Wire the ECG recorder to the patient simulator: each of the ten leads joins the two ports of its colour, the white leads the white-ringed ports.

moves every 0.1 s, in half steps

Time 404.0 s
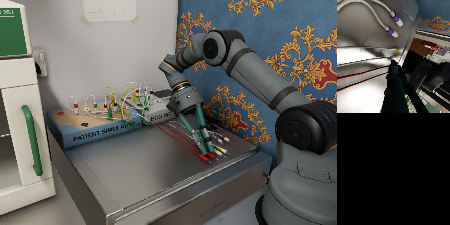C524 R537608422540572443591465521013e537530421

R502502501502500501500
R499492502508502503500
R496478505517504506500
R490468509525506509500
R486460516530508512500e538458456
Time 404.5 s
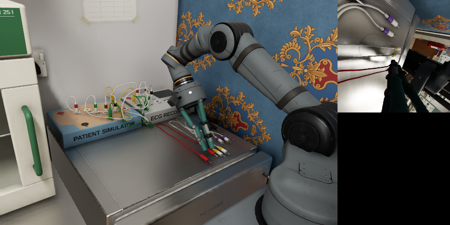C524 R537604423536579451593467515013e541523416

R480456523531510513500
R474454527531512513500
R467454533534510512500
R466456537534508512500
R463456540533510514500
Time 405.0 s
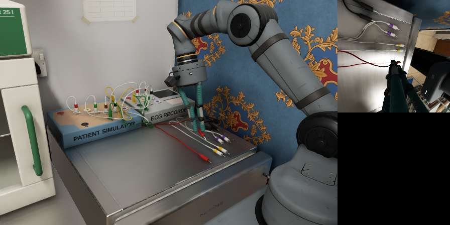C524 R529591431523594476597476497013e549513404

R460456543533510514500
R457456544532510511500
R454456548534510512500
R451456551533508514500
R452456553533508514500
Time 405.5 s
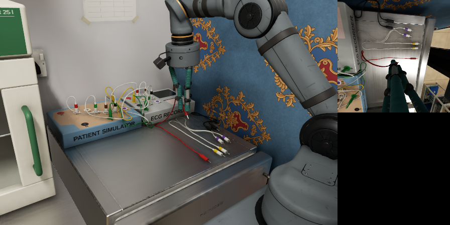C524 R517579444510599505598491482013e550508398

R446456558536510512500e488502485
R442458563536510512500e482508492
R437458565534508512500e475514498
R433458570534508512500e467514503
R428464574534508512500e459516509
